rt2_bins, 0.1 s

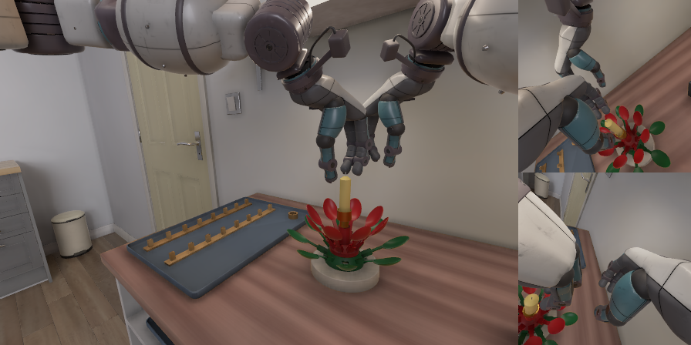R 911 37 220, 0 1 -100, 58 82 1, 38, tips 21 28 153, 34 87 154, 9 87 154. L 777 58 217, 3 0 -100, -99 15 -3, 41, tips 21 -28 153, 34 -89 154, 9 -89 154. Base. Camera 348 -147 323, 70 68 -23, 68 -73 -7

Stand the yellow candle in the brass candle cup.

0 128 128 128 128 128 128 172 128 128 128 128 128 128 128 128 128 119 139 132 128 128 128 167 128 128 128 128 128 128 128 128 128 128 128 128
